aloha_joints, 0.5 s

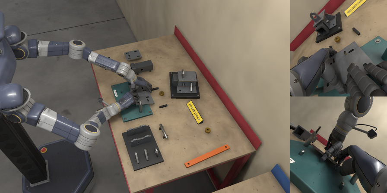R joints 30 66 -125 77 -50 -50 135, 626 -48 41, 70 25 -66, 63 22 75, 7, tips 15 34 124, 24 56 125, 6 56 125, -10 42 56, -22 41 51. L joints -2 72 -82 38 49 -59 50, 673 4 20, -12 0 -99, -99 -3 12, 96, tips 15 20 118, 22 -116 119, 4 -116 120, -13 -116 117, -28 -113 96. Torso joints 581. Base. Camera 367 -983 1197, 21 61 -76, 94 -33 0
[-0.030, 1.250, -1.425, 0.662, 0.854, -1.029, 0.866, 1.00, 0.015, 0.020, 0.118, 0.022, -0.116, 0.119, 0.004, -0.116, 0.120, -0.013, -0.116, 0.117, -0.028, -0.113, 0.096, 0.527, 1.148, -2.174, 1.352, -0.876, -0.878, 2.359, 0.08, 0.015, 0.034, 0.124, 0.024, 0.056, 0.125, 0.006, 0.056, 0.125, -0.010, 0.042, 0.056, -0.022, 0.041, 0.051, 0.581, 0.000, 0.000, 0.000]

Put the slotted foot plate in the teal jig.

[0.006, 1.251, -1.467, 0.742, 0.855, -1.049, 0.918, 1.00, 0.015, 0.021, 0.118, 0.021, -0.114, 0.119, 0.004, -0.115, 0.121, -0.013, -0.115, 0.117, -0.028, -0.112, 0.096, 0.544, 1.146, -2.183, 1.386, -0.870, -0.892, 2.337, 0.00, 0.016, 0.048, 0.120, 0.022, 0.050, 0.122, 0.005, 0.049, 0.121, -0.011, 0.042, 0.056, -0.021, 0.041, 0.052, 0.581, 0.000, 0.000, 0.000]
